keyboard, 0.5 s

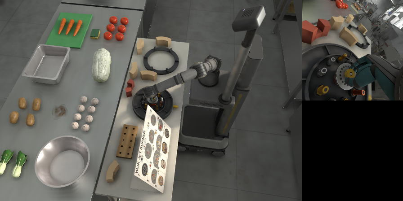R -10 1474 1007, -3 100 -7, 33 8 94, 22, tips 12 25 104, 18 60 105, 4 59 105. Base. Camera 1560, -1 83 56, 100 1 0

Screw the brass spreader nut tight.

> a1 f1 w1 e20 x19 thumb 4 18 -13 index 0 -13 -6 middle 1 -8 -3
